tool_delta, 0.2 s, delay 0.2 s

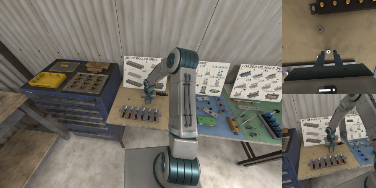R 60 727 558, 0 100 -1, 99 0 -14, 28. Base. Head -4 48. Camera 756, 0 74 67, 100 0 0

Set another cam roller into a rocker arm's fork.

R499499503500500500500 B500500500
